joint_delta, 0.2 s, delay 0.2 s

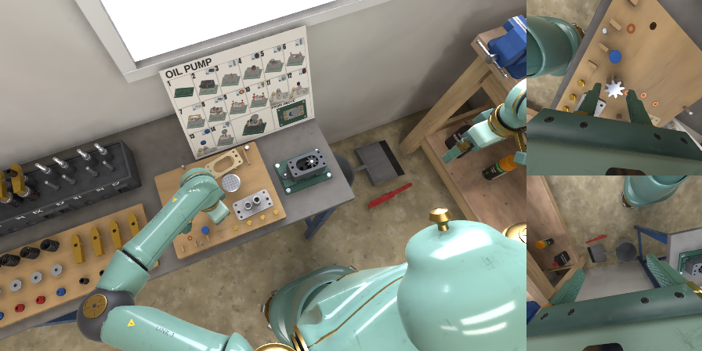R joints 59 93 -39 135 141 -120 84, 310 -381 236, 0 0 -100, 0 100 0, 110. L joints 86 54 -95 109 107 -94 16, 447 258 72, 0 0 -100, 93 37 0, 46. Torso joints 326. Base. Camera 189 211 953, 33 -13 -94, -38 -93 0

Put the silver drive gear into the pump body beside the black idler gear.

L490496497495483509500500 B500500500
